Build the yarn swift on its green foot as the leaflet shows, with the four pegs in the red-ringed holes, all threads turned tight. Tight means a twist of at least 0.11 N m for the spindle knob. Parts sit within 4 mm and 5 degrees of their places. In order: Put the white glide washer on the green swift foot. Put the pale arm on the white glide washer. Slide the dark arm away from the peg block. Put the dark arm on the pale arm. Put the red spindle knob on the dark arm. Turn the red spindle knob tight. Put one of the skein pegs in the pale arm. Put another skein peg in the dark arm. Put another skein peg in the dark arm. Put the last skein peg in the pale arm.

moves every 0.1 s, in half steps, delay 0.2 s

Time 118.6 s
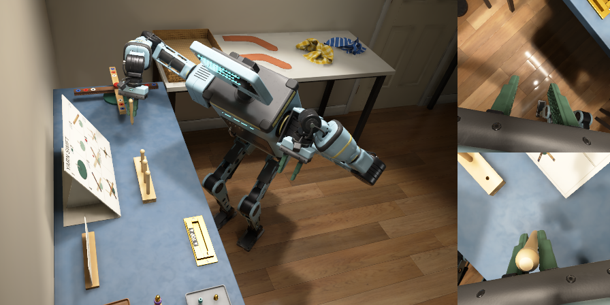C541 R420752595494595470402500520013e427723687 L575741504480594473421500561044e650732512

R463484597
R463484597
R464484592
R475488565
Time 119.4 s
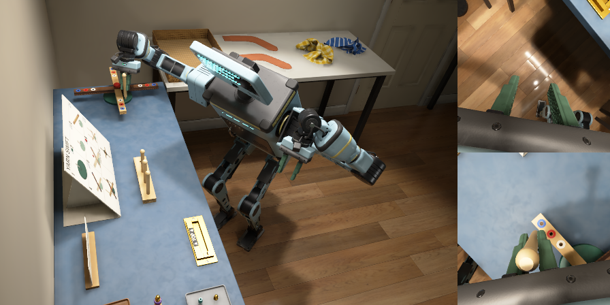C541 R408747628494596471402500520013e430745700 L575741504480594473420500561044e650732512

R494496517
R493498515
R494498517e505500509 Le501500502
R494496517e507498512
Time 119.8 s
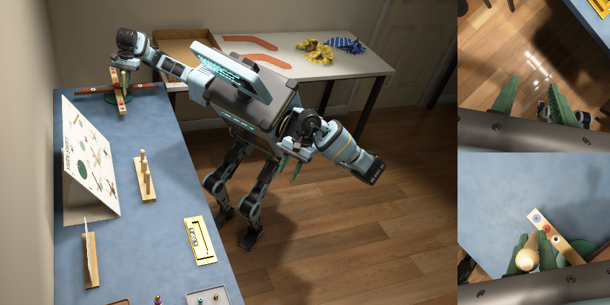C541 R406746632494596471402500520013e430747700 L575741504480594473420500561044e650732512

R494498519e509496514 Le503498503
R494496517e509494514 Le503498503
R492496518e509494514 Le501498504
R491494522e512494515 Le496504500
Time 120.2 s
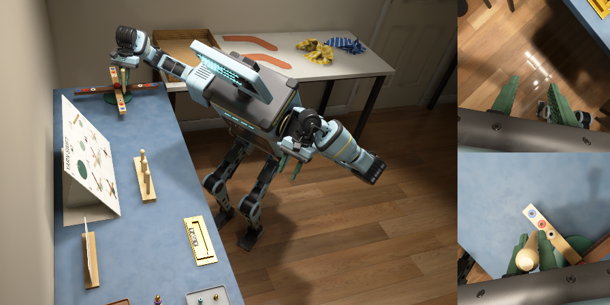C541 R405745636494596471402500520013e432746703 L575741504480594473421500561044e651732512

R491496527e513494517 Le495506498
R491494527501500502500e514492514
R491494527e514494514
R490494525e514494514
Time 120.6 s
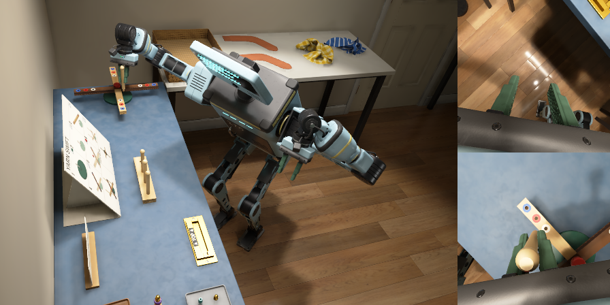C541 R403745640495596471402500520013e435744706 L575741504480594473420500561044e650732512

R490496525e513492512
R490494529e514492514
R481492554e526486524
R470490581e537480536
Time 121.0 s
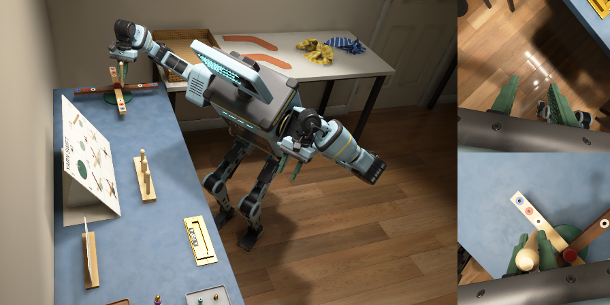C541 R401743646494596471402500520013e438743709 L575741504480594473420500561044e651732512

R462490595e538478535
R461492597e537476531
R461502596e530482523
R461508596503500501500e523486517
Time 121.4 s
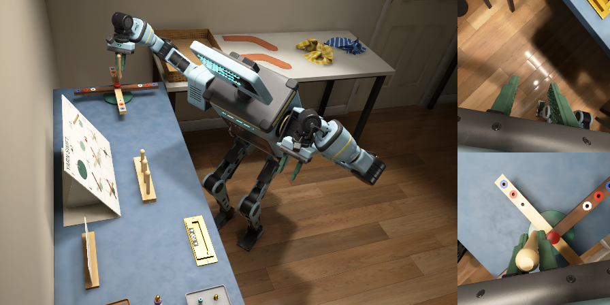C541 R394742664494595470402500519013e445738716 L575741504480594473421500561044e650732512

R460518594
R460528594
R460538589
R462540582e496510500
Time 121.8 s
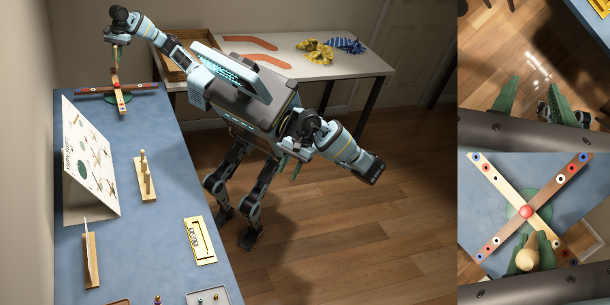C541 R386744684494595471402500519013e449737719 L575741504480594473421500561044e650732512

R469534567e487514494
R477526549e489512493
R488516526e492504496
hold
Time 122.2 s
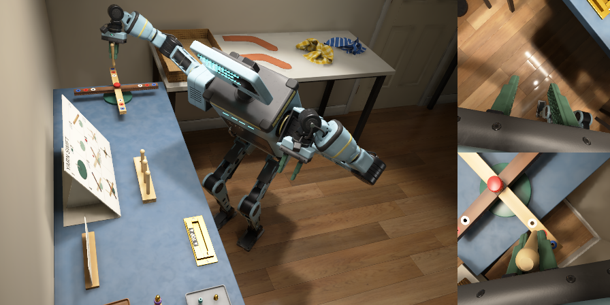C541 R379752701494595471402500519013e448739719 L575741504480594473421500561044e650732512

hold
R500500500
R500502500
R499514496
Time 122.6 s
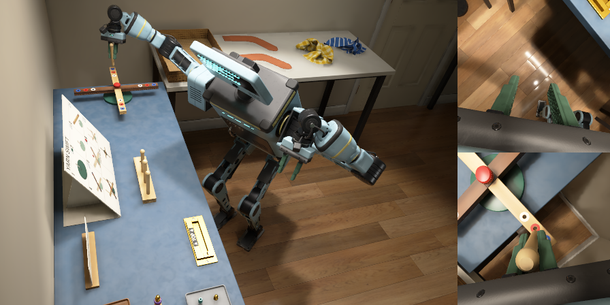C541 R378753703494596471402500519013e448739719 L575741504480594473420500561044e650732512

R500526494e504518505
R500528496e504520505
R501524497
R502520499
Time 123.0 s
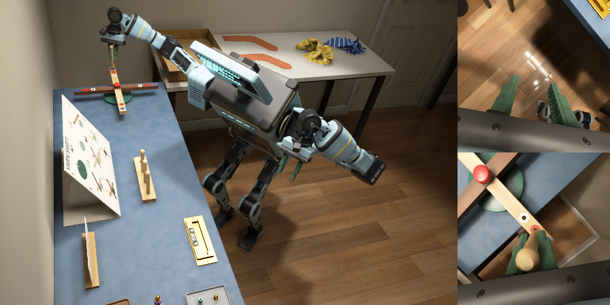C541 R378757702494596471402499519013e449742719 L575741504480594473421500561044e650732512

R500518500
R499518498
R500518500
R500510500
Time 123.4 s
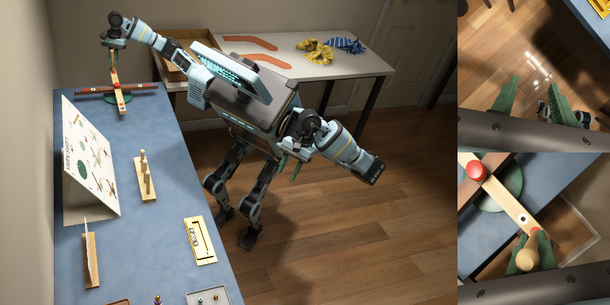C541 R378761702494596471402499519013e451743721 L575741504480594473421500561044e650732512

hold
hold
hold
R500500500500498500527
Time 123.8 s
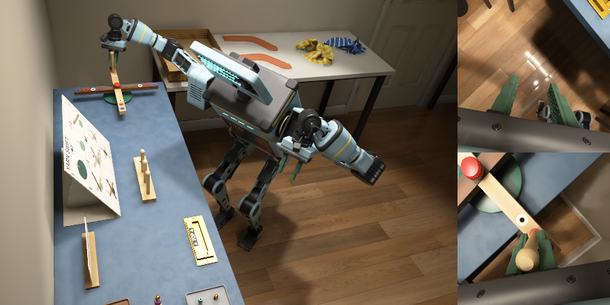C541 R378763702494596471402500519013e451743721 L575741504480594473421500561044e650732512

hold
hold
hold
R501500502
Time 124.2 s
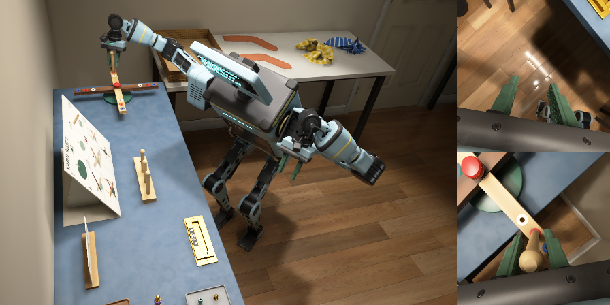C541 R378763702494596471402499519040e451743721 L575741504480594473421500561044e650732512

R501490508
R504476518
R506462528
R508450538e496468495
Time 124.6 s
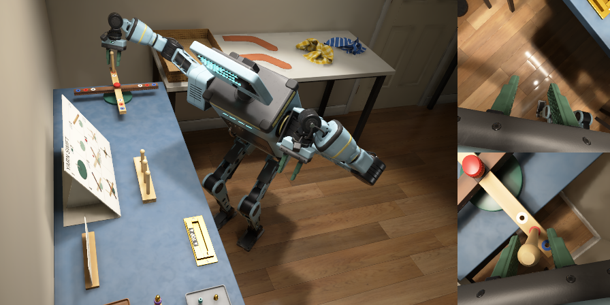C541 R378761704494596471402499519040e450743721 L575741504480594473420500561044e650732512

R522446537500498500500e515450507
R553448527500490500500e548450525
R579456511501484502500e570464538
R595470491500478500500e581478540
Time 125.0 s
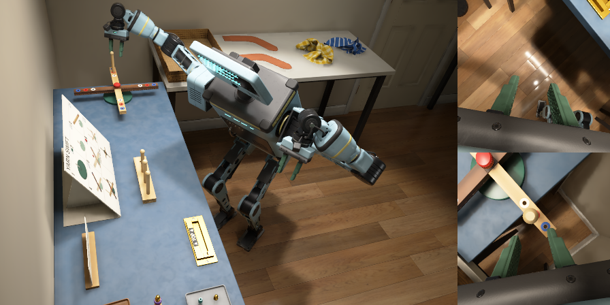C541 R384750711495596471401500515040e454734722 L575741504480594473420501561044e650732512

R596486465499474498500e574492534
R581494436499472498500e549504523
R564498414499472498500
R549502403499474498500
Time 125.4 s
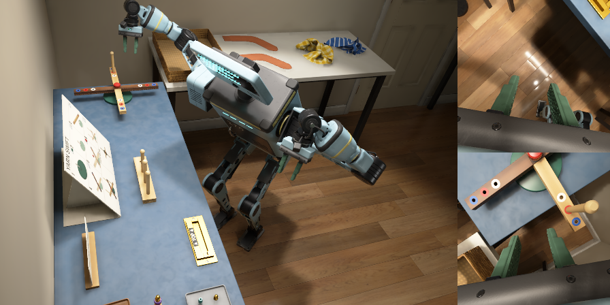C541 R403745704499596471400499497040e469732730 L575741504480594473420500561044e650732512

R542504399499476498500
R538504396497476499500
R538504396497476499500e460520485
R540504396497476499500e442532477
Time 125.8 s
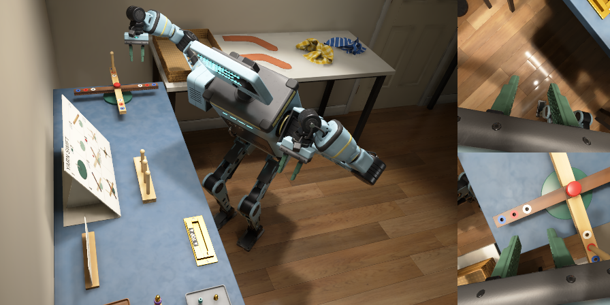C541 R413745683505596472402499479040e468734729 L575741504480594473420501561044e650732512

R540502396497474499500e433534469
R539502398499474498500e430522462
R539502398499476498500e424520451
R538502396497476499500e422524444
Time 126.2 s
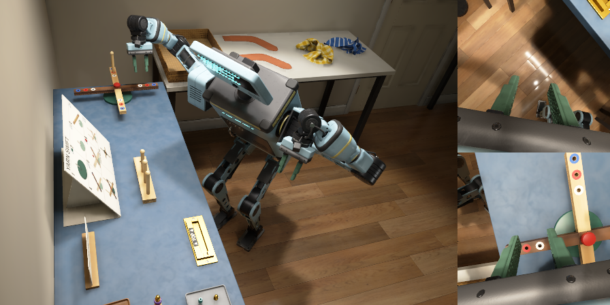C541 R422746661511596473408499461040e454740723 L575741504480594473420501561044e650732512

R539502398497476499500e419518432
R539502398499476498500e426504427
R539502398500476500500e434492426
R540504400499476498500
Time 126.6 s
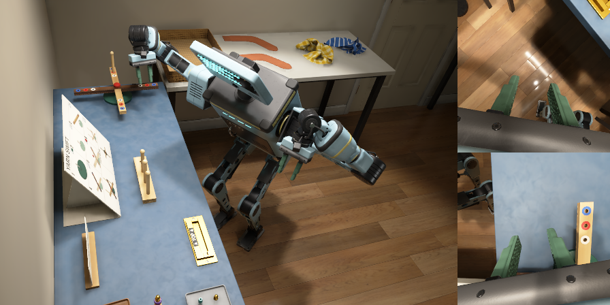C541 R430746638516596475416500445040e437743709 L575741504480594473420501561044e650732512

R539502403499476498500
R537500403497476499500e451480414 Le501500502
R534500413498478501500e465476421
R526500433498484501500
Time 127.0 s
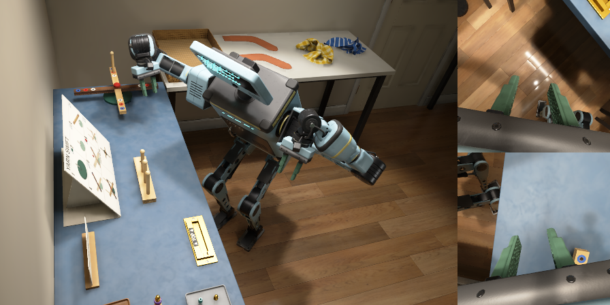C541 R439746616520596479428500431040e425740690 L575741504480594473420501561044e650732512

R518502455499490498500
R508500480
R500500496
R498500501498500501500
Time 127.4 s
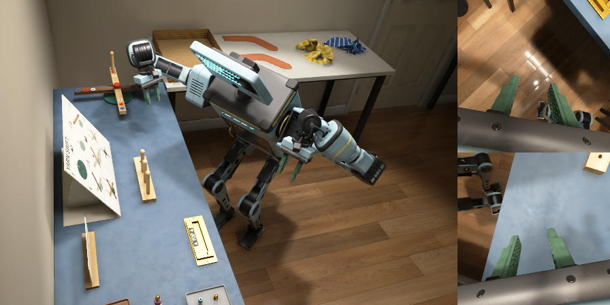C541 R443746606522596481434501425040e421737680 L575741504480594473420501561044e650732512

hold
hold
B502501500
B509505500
B520511500
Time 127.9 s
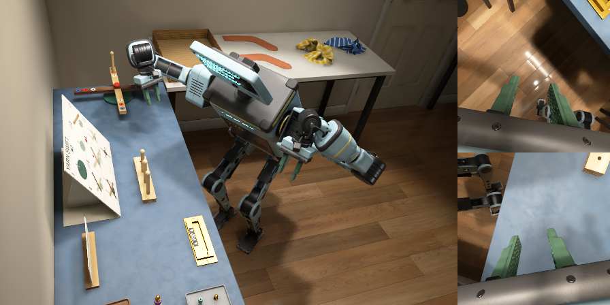C541 R443746606522596480434500425040e421737680 L575741504480594473420500561044e650732512

B532518500
B541523500
B548527500
B552530499
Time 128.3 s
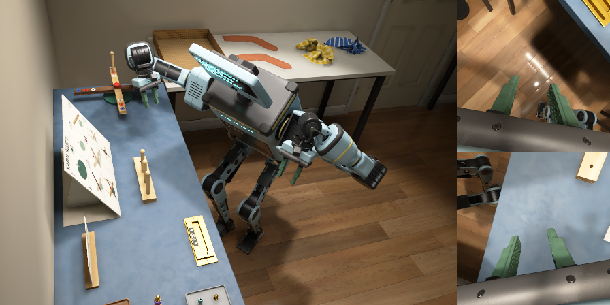C541 R441746595522595480434499425040e419737666 L573741493480594472420501561044e648732498

B555531499
B555531500
R500500500 B552529500
B547526500
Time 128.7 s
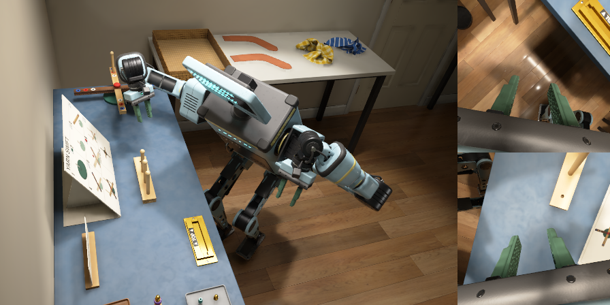C541 R438746568522596480434500425040e416737640 L569741466480594473421500561044e645732470

B540523500
B531518500
B521512500
B510505500
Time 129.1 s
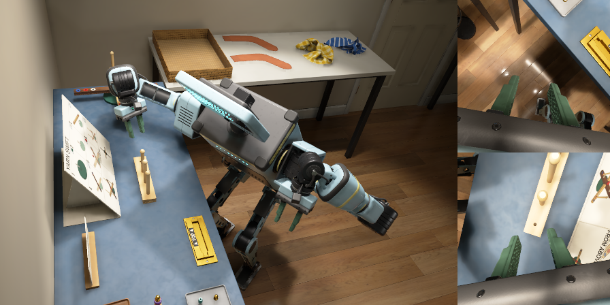C541 R434746545522596480434500425040e413737619 L566741443480594473421500561044e642732450

hold
hold
hold
hold
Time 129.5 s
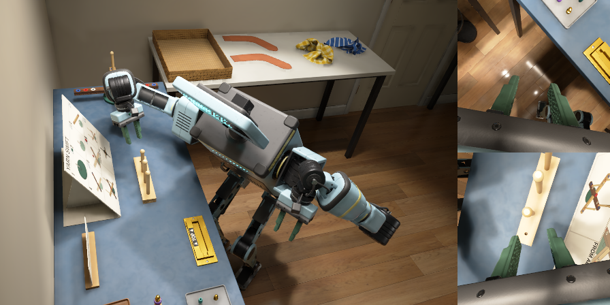C541 R434746541522596480434500425040e412737616 L565741439480594473421500561044e641732447

hold
hold
R509516495
R519536487
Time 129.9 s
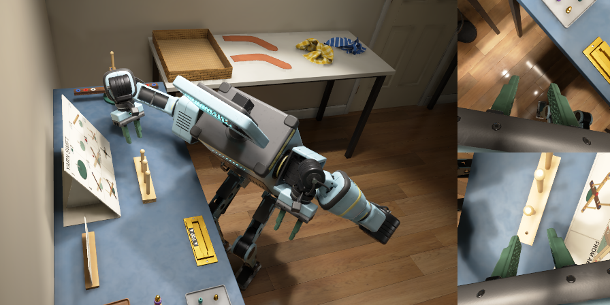C541 R434746541522596480434500425040e412737616 L566741440480594473421500561044e641732447

R528560479
R533574475
R527578480
R519572487
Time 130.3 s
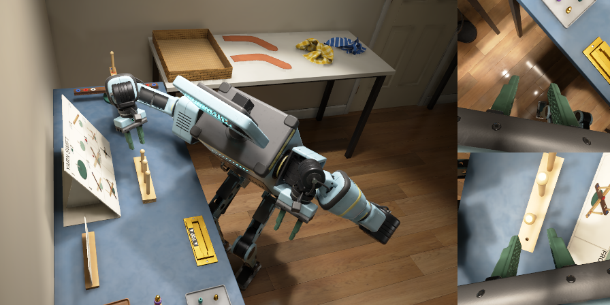C541 R438756538522596480434500425040e412739616 L566741439480594473421500561044e641732447

R512558491
R507540495
R502520499
R500506500
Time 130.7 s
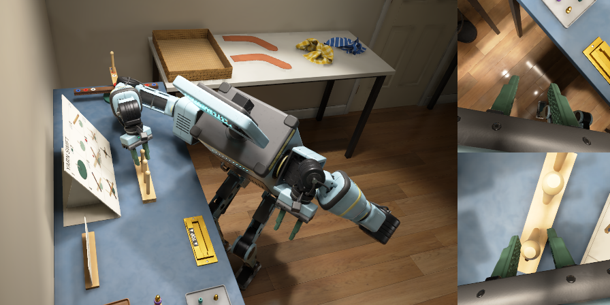C541 R442769535522596480434500425040e412741617 L566741439480594473421500561044e641732447

hold
hold
R499500498500500500460
R497500497
hold
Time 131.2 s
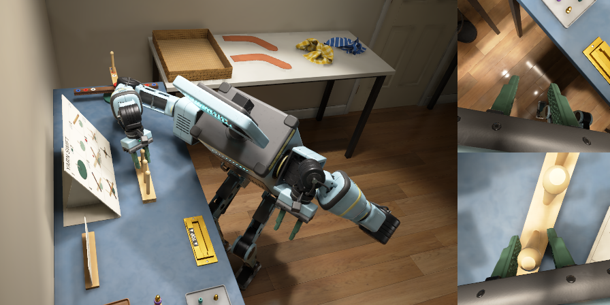C541 R442772535522596480434500425039e412742618 L566741439480594473421500561044e641732447

hold
hold
hold
hold
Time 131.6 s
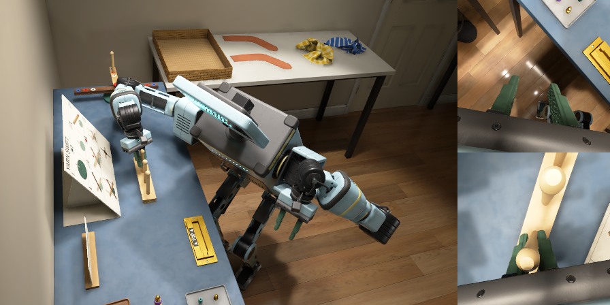C541 R442772534522596480434500425013e412742618 L566741439480594473421500561044e641732447

hold
hold
R501500502
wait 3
R500484500
R500466500
R495448508500504500500
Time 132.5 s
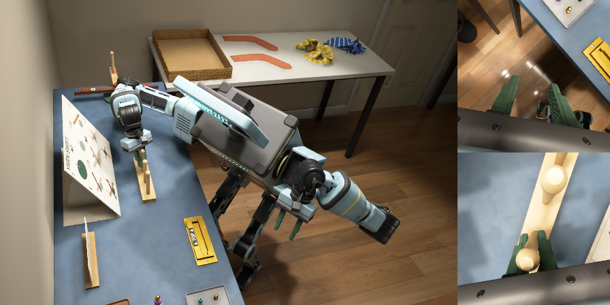C541 R442772535522596480434500425013e412741618 L566741439480594473421500561044e641732447

R484438521500512500500
R465444545500526500500
R450456567502536499500
R442466579502542499500
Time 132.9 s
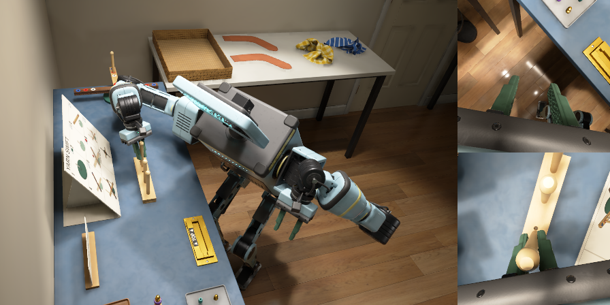C541 R439760538521595479429499429013e414739621 L566741439480594473421500561044e641732447

R439474582500544500500
R437480583501544502500
R437486583503544501500e546522560
R437490583502542499500e544518556
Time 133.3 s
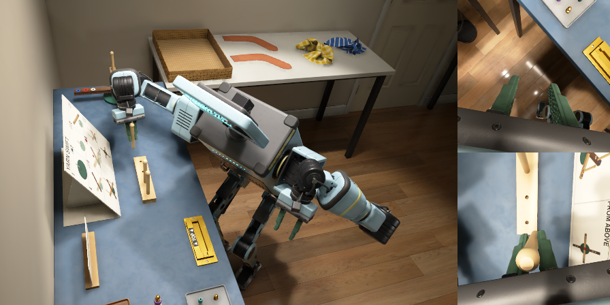C541 R427753555513595473411500455013e423743637 L566741439480594473421500561044e641732447

R436494586503542501500e545518552
R436496587501542502500e544516545
R436494586501544502500
R436494586501544502500
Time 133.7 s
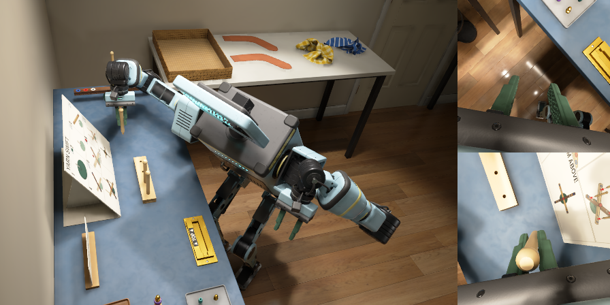C541 R413751574504595471401500486013e433747649 L566741439480594473421500561044e641732447

R436494586503542501500e534502528
R436494587502542499500e533490526
R436494587501542502500
R436494587501542502500e523490517
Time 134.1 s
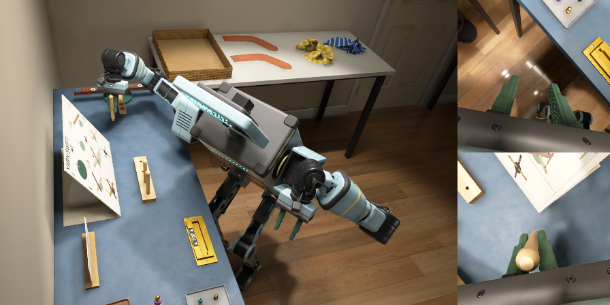C541 R399750593495596471402501519013e440748655 L566741439480594473421500561044e641732447

R436496586501544502500e523482517
R436500587501544502500e514484510
R434502588503544501500e505490502
R434506588503544501500e500490500
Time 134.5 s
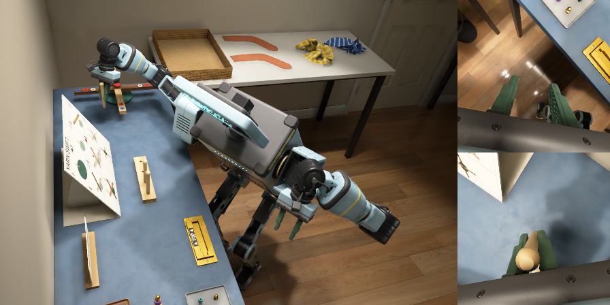C541 R387749610487595473411501546013e444746658 L565741439480594473421500561044e641732447

R434508586501544502500
R434512588501544504500
R436512587503544503500
R437510585503544501500
